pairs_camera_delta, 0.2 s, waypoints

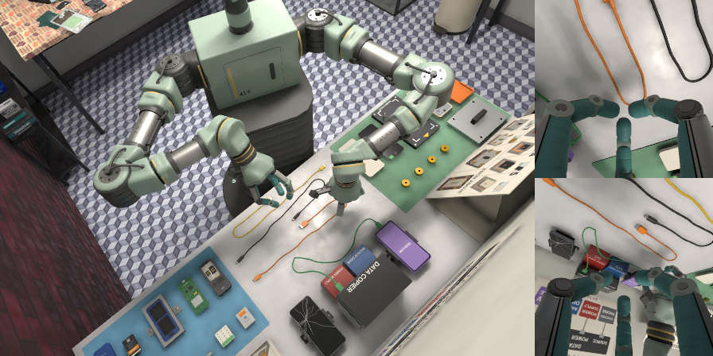R 38 51 995, 58 68 45, 67 -71 20, 32, tips 0 -24 147, 21 12 146, -21 12 146. L 228 75 1109, 12 47 87, -70 -59 41, 13, tips 0 15 133, 12 -7 132, -12 -7 133. Base. Camera 1873, -12 -47 -87

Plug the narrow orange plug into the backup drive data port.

R: position x=+7 y=-11 z=+8 rotation rx=+15.2 ry=+11.9 rz=+4.2 grip=+1 thumb thumb_x=+0 thumb_y=+0 thumb_z=+0 index index_x=+0 index_y=+0 index_z=+0 middle middle_x=-1 middle_y=+1 middle_z=+0 | L: position x=+1 y=+0 z=+0 grip=+1 thumb thumb_x=+0 thumb_y=+0 thumb_z=+0 index index_x=+0 index_y=+0 index_z=+0 middle middle_x=+0 middle_y=+0 middle_z=+0 | base forward=+0 left=+0 turn_left=+0.0
